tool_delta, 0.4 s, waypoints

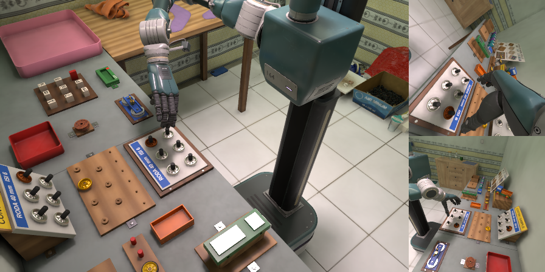R -127 612 699, -29 94 -19, 54 0 -84, 96, tips 15 -12 123, 21 105 124, 4 106 126, -13 107 122, -28 104 102. Base. Camera 765, 0 71 70, 100 0 0

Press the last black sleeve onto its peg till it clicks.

done
